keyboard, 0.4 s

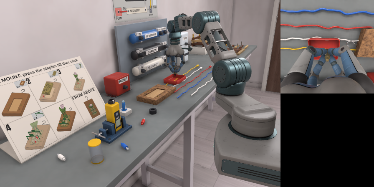R 194 363 1274, 0 100 0, -99 0 -16, 10, tips 0 -14 157, 15 0 157, 0 15 157, -14 0 157. Base. Camera 1307, -3 37 93, 100 7 0

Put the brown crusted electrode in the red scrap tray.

> f4 s1 x10
